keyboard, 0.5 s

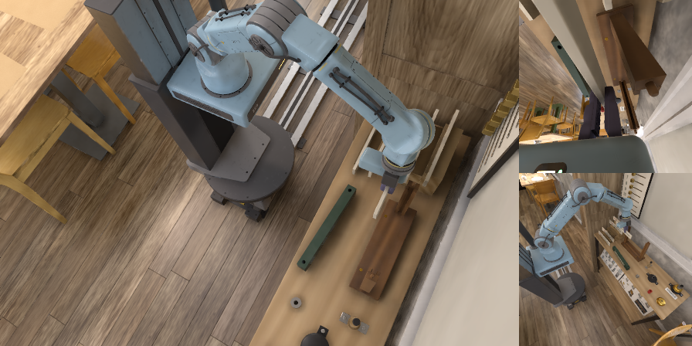R 159 967 348, -9 96 -25, 87 -4 -48, 7. Base. Camera 2021, -14 91 38, 99 15 0

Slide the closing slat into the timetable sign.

> a36 r53 s88 i2 x7
